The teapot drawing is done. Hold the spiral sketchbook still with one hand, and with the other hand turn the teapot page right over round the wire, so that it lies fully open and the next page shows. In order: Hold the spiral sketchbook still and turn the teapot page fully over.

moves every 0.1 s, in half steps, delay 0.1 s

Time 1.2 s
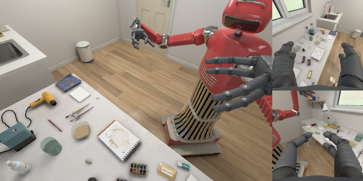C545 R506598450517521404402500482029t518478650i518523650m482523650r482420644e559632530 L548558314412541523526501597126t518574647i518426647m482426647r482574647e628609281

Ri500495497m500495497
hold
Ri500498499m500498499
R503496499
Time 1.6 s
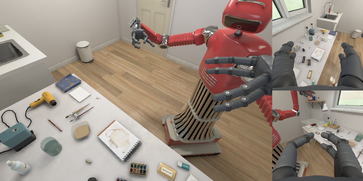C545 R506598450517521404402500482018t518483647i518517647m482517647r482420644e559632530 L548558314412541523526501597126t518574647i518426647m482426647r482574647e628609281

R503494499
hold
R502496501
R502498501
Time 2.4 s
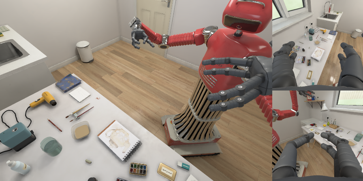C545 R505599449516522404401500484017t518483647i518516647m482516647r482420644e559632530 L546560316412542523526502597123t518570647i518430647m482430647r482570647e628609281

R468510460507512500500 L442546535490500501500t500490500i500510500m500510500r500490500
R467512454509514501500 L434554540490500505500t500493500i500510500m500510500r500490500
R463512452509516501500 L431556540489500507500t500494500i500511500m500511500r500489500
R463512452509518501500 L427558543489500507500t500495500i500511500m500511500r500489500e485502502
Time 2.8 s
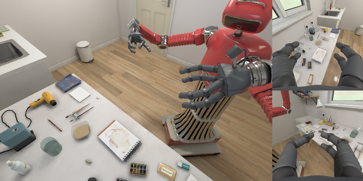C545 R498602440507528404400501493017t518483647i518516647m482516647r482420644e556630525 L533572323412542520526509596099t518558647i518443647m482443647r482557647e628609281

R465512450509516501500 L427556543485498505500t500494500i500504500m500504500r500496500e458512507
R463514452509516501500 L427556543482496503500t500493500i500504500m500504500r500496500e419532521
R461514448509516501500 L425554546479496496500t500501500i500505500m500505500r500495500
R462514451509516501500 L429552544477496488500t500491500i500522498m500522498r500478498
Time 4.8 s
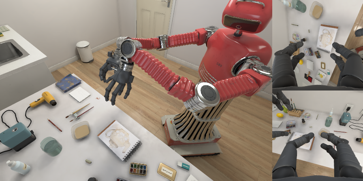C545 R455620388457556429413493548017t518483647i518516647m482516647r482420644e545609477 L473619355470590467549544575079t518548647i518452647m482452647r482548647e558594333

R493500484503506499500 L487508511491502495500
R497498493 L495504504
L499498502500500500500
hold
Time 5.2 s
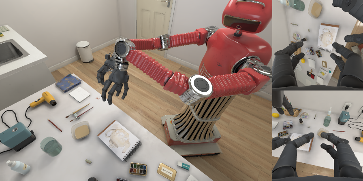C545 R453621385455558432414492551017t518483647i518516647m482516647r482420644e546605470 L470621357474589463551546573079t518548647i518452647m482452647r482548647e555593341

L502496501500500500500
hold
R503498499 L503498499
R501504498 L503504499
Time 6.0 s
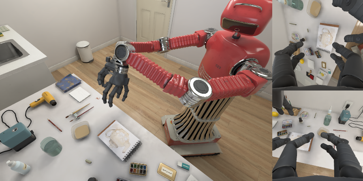C545 R453625385455558432414492551017t518483647i518516647m482516647r482420644e545610470 L470626357474589463551545573079t518548647i518452647m482452647r482548647e555595340

R504548500e493570500 L503548499e495542490
R502550501e495566501 L502550501e496540488
R500542500e493556500 L500542500e495536490
R502536501500500500500e492552502 L502534501e494536491
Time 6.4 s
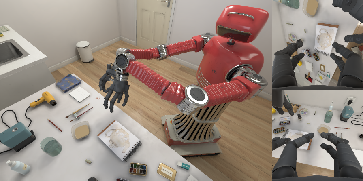C545 R453636385455558432414492550017t518483647i518516647m482516647r482420644e544624470 L470637357474589463551545573079t518548647i518452647m482452647r482548647e554603338

R502534501e492552502 L503534499e494538491
R502538501e492556502 L503538499e494538491
R501536498e492554502 L501538498501500498500e494538491
R503536499e490554501 L502536501e492540493
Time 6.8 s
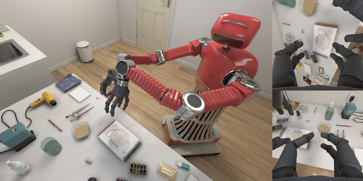C545 R453645385455558432414492550017t518483647i518516647m482516647r482420644e542636471 L470646357474589463551545573079t518548647i518452647m482452647r482548647e552611336

R503534499e490554501 L502532501e492538493
R502532501e490552501 L502532501e492538490
R502536501500500500500e491556499 L503538499e492540490
R502538501e491556499 L502536501e492540490
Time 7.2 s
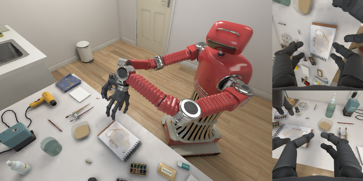C545 R453653385455558432414492550017t518483647i518516647m482516647r482420644e540647471 L470654357475589463552545573079t518548647i518452647m482452647r482548647e551620334

R503538499e491556499 L501538498e492540490
R503534499e491552499 L502534501e492540490
R503532499e491552499 L502532501e491538492
R501532498e489554498 L502534501e492538490
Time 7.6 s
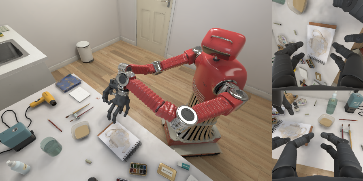C545 R453662385455558432414493551017t518483647i518516647m482516647r482420644e538659471 L470662357475589463552545573079t518548647i518452647m482452647r482548647e549628332

R500536500e489558498 L503538499e490542489
R503540499e490562497 L503540499e490546489
R503536499e490562497 L503536499e490544489
R503538499e490562497 L503536499e490544489
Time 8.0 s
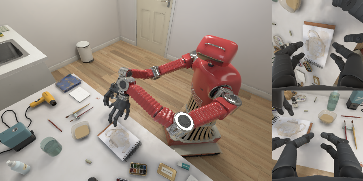C545 R453671385455558432414493551017t518483647i518516647m482516647r482420644e536672471 L470672357475589463552545573079t518548647i518452647m482452647r482548647e547637329

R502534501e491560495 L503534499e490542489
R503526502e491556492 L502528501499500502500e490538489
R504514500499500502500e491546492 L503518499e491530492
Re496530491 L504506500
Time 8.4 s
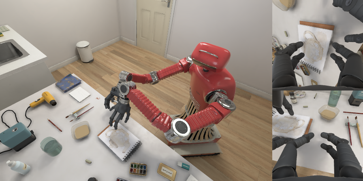C545 R453678385455558432414493550017t518483647i518516647m482516647r482420644e534684470 L470679357474589463551545573079t518548647i518452647m482452647r482548647e545646327

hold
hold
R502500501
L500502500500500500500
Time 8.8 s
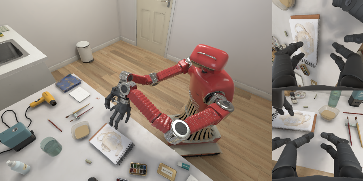C545 R453678385455557432414492551017t518483647i518516647m482516647r482420644e534688469 L471679357474589463551546573079t518548647i518452647m482452647r482548647e545648326

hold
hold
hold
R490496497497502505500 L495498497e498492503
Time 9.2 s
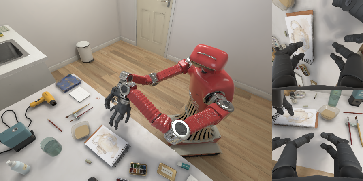C545 R453678385455557432414492551017t518483647i518516647m482516647r482420644e534688469 L471679357474589463551546573079t518548647i518452647m482452647r482548647e545648326

R476494493493504508500 L488494493500498500500e499484506
R462492489487506511500 L478492489500496500500e497478512
R452490487485508514500 L472490485500494500500e496476519
R444494485483510516500 L468494483500494500500e494476522
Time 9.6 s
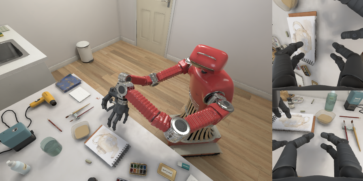C545 R447677383449550430416491554017t518483647i518516647m482516647r482420644e534688468 L467678355475589462550545574079t518548647i518452647m482452647r482548647e545645327

R440494483481512516500 L466496482500494500500e493484524
R442498484479512515500 L466498482500494500500
R446500486481510516500 L467500485502494501500
R455502485483510516500 L473502486499494502500
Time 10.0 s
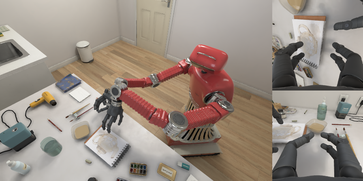C545 R434676379439534428422490562017t518483647i518516647m482516647r482420644e534686463 L460678351477589461546545576079t518548647i518452647m482452647r482548647e543641333

R465502488486508512500 L479504488499494502500
R478502494490506508500 L485502493
R487500499494504506500 L491500495
R495498497
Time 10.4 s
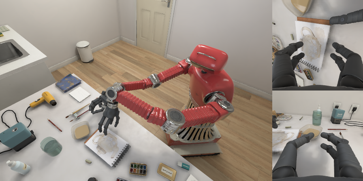C545 R426677377433522429426490566017t518483647i518516647m482516647r482420644e535684459 L455679349478589461543545578079t518548647i518452647m482452647r482548647e541642337

L500498500500500500500
R503496499499500502500
hold
R502498501
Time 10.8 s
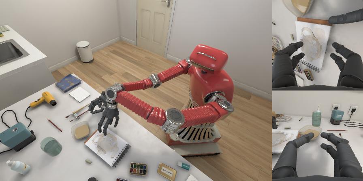C545 R426677377433521429426489567017t518483647i518516647m482516647r482420644e535683458 L455679349478589461543545578079t518548647i518452647m482452647r482548647e541642338

hold
hold
L503494499
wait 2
L502496501
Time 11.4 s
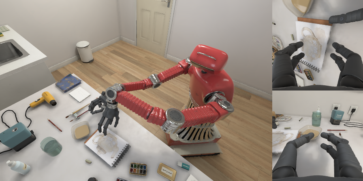C545 R426677377433521429426489567017t518483647i518516647m482516647r482420644e535683458 L455679348478589461543545578079t518548647i518452647m482452647r482548647e541642337

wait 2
R499504495 L499502497
R496512488 L497510493
R493518484498502499500 L494516491503500499500
R492520486 L492518490504498498500
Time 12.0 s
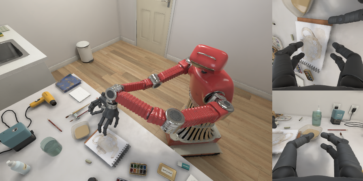C545 R425679376433521429426489567017t518483647i518516647m482516647r482420644e535682457 L454680348478589461543545578079t518548647i518452647m482452647r482548647e541642337

R496518488 L492518490
R499514495 L494516491503500499500
R502516497 L495512492
R501516498 L497508493
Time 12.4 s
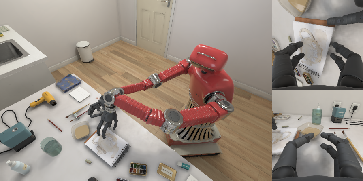C545 R424683373432520429427490567017t518483647i518516647m482516647r482420644e536679454 L453685346480590462543543579079t518548647i518452647m482452647r482548647e540645338

L495504492
R502500501r500501500 L494498487
Rr500502501 L495494490
L498490496
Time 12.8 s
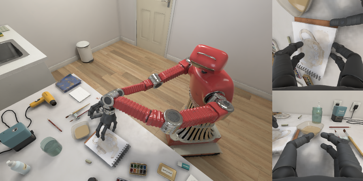C545 R424686373432520429427491567017t518483647i518516647m482516647r482420644e536679453 L451686344479591463544542579080t518549647i518452647m482452647r482548647e540645339

Rr500502501 L500486500496500502500
L502484501491500504500t500497500
Rr500501501 L504482505482500510500
L506480509474500517500t500497500
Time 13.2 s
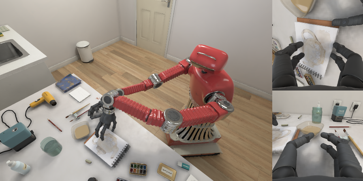C545 R424686373432520429427491568017t518483647i518516647m482516647r482421645e536679453 L451684344478589460543545578081t518550646i518452647m482452647r482548647e540645339

Rr500499500 L508480510468500518500
Rr500499499 L509482512468500518500t500500501
Rr500498498 L508484514468500518500t500501500
Rr500498498 L507486511468500518500
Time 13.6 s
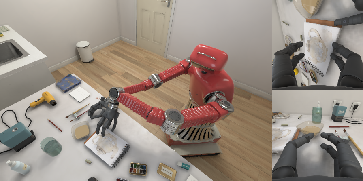C545 R424686373432520429427491568017t518483647i518516647m482516647r482421645e536679453 L452680345468575442536566566079t518547647i518452647m482452647r482548647e541643337

Rr500498498 L508488514468500518500
Rr500499499 L508488514468500518500
Rr500500501 L507488511469500516500
Rr500501502 L506490509472500516500e494496517
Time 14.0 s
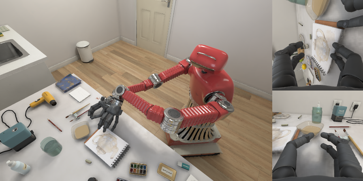C545 R424686373432520429427491568017t518483647i518516647m482516647r482419643e536679453 L453677347459554427526584547080t518548647i518452647m482452647r482548647e540642339

Rr500505504 L502490504483500509500e498488515
L498490496e500482512
Rr500506503 L494490487507498497500e502490501
Rr500504501 L492494486513500494500
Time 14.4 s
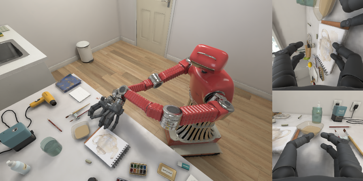C545 R424686373432520429427491567017t518483647i518516647m482516647r482421645e536678453 L453675348456540420520591535080t518548646i518452647m482452647r482548647e540640342

Rr500498498 L496494491510500495500
Rr500494496 L500492496
R502498501502500501500r500494495
Rr500494496
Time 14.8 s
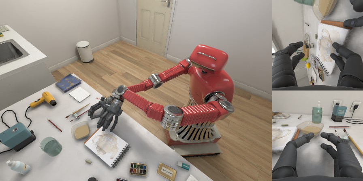C545 R424686373432520429427491568017t518483647i518516647m482516647r482421644e536679453 L452675346458547423523588541080t518548646i518452647m482452647r482548647e540639340

hold
Rr500497499 L502498501
Rr500501502 L504500505507500497500
Rr500506505 L508500510514500492500
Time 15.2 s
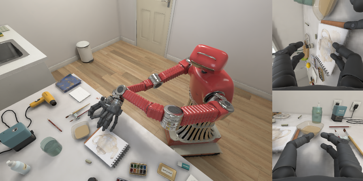C545 R424686373432521429427491568017t518483647i518516647m482516647r482418642e536679453 L452675346458547423523588541080t518548646i518452647m482452647r482548647e540639340

L511500509522500487500
Rr500509505 L511502509527500486500
Rr500509504 L506504506528500484500
Rr500501500 L503504502529500483500
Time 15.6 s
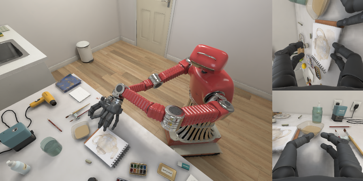C545 R424686373433521429426491567017t518483647i518516647m482516647r482421645e536679453 L454676348462561431529579554080t518548646i518452647m482452647r482548647e541639339

Rr500494496 L500504496529502483500
L498502492528502484500
Rr500494496 L496502491527500486500
Rr500494495 L497502493524500487500
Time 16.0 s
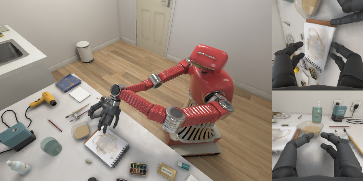C545 R424686373432521429427491567017t518483647i518516647m482516647r482421645e536679453 L454678348470579446539562569080t518548646i518452647m482452647r482548647e541639338

L497502493521500489500
L497500493514500492500
Rr500497499 L499496497509500496500
Rr500504504 L501496498
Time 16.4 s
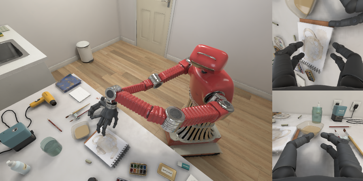C545 R424686373432521429427491568017t518483647i518516647m482516647r482418642e536679453 L453679347477588459543547577080t518548646i518452647m482452647r482548647e541640339

Rr500506505
Rr500506504
Rr500508504 L501500498
L499514495501500498500
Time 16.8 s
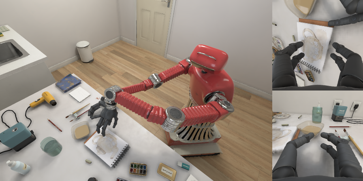C545 R424686373433521429426491567017t518483647i518516647m482516647r482420645e536679453 L453679347477589461543545578080t518548646i518452647m482452647r482548647e541640339

L496528488502500497500
Rr500504501 L494532487502500497500
Rr500500499 L495524490504500498500
Rr500496497 L493512489
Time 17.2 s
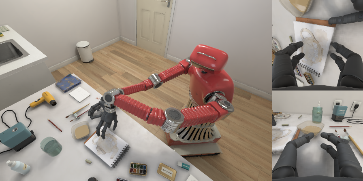C545 R424686373433521429426491567017t518483647i518516647m482516647r482423646e536679453 L452685345479590462544544578080t518548646i518452647m482452647r482548647e540643338

Rr500494496 L490502485
Rr500493495 L493494489
Rr500492496 L497490493
Rr500494498 L501486498496500502500
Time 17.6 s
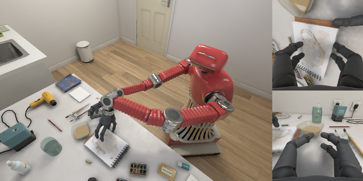C545 R424686373432521429427491567017t518483647i518516647m482516647r482420643e536679453 L450686343480591463545542579082t518551646i518452647m482452647r482548647e540644339

Rr500502502 L502482501490500505500t500496501
Rr500506505 L504482505481500512500t500495501
Rr500507505 L506482509474500517500
Rr500509505 L508480510468500518500t500495500
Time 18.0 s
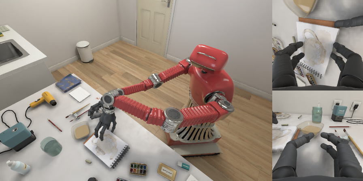C545 R424686373432521429427491567017t518483647i518516647m482516647r482418643e536679453 L450683343476587457543550575081t518550647i518452647m482452647r482548647e540642339

Rr500508503 L507482511468500518500
Rr500497498 L507484511468500518500
Rr500494496 L507484511467500520500
Rr500494496 L507486511467500520500
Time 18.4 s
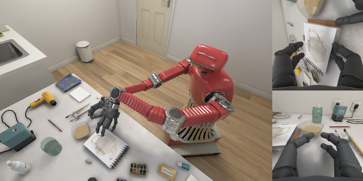C545 R424686373433521429427491567017t518483647i518516647m482516647r482424646e536679453 L452680345465570438535571561079t518548647i518452647m482452647r482548647e541640337

Rr500494495 L507490511468500518500
Rr500494495 L505492510469500516500
L505490508472500516500
Rr500496499 L502490501482500510500
